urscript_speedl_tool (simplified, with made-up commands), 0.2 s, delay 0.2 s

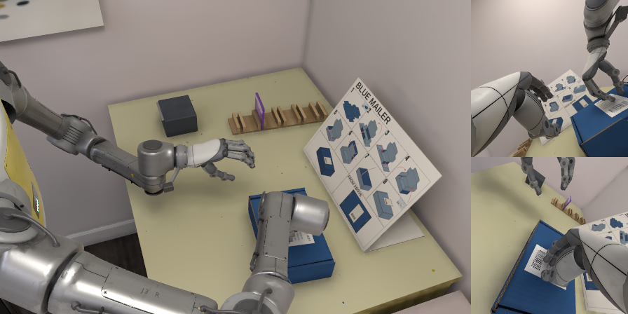R 135 977 697, 0 100 -4, -6 4 100, 16, tips 16 34 134, 25 66 135, 7 66 135, -11 67 132. L 17 894 843, 74 67 8, -67 74 -7, 59, tips 12 -13 134, 24 -88 135, 7 -89 135, -11 -89 131. Base. Camera 1074, 0 71 71, 100 -1 0

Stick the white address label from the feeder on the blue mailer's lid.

right: speedl(in_tool([0.033, -0.004, 0.041, 0.00, 0.00, 0.00]), a=5)
right: rq_move(215)
right: set_thumb([0.000, 0.000, 0.000])
right: set_index([0.000, 0.000, 0.000])
right: set_middle([0.000, 0.000, 0.000])
right: set_ring([0.000, 0.000, 0.000])
left: speedl(in_tool([0.000, 0.000, 0.000, 0.00, 0.00, 0.00]), a=5)
left: rq_move(108)
left: set_thumb([0.000, 0.000, 0.000])
left: set_index([0.000, 0.000, 0.000])
left: set_middle([0.000, 0.000, 0.000])
left: set_ring([0.000, 0.000, 0.000])
set_base([0.000, 0.000, 0.00])
